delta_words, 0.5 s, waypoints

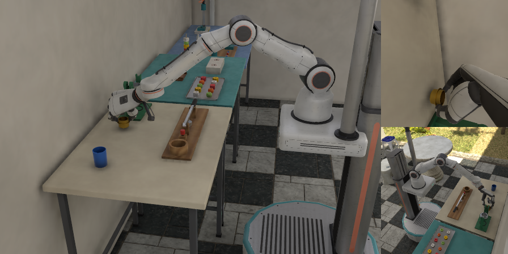R -315 825 1723, -10 73 68, -99 1 -15, 24, tips 22 34 176, 22 97 178, 9 61 102, -14 57 91, -30 56 82. Camera 875, -1 45 89, 100 1 0

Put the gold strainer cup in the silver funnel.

R left 1 up 103 away 23 cw 2 tipleft 4 close 15t501511497i501489498m500500492r500501492l500502494
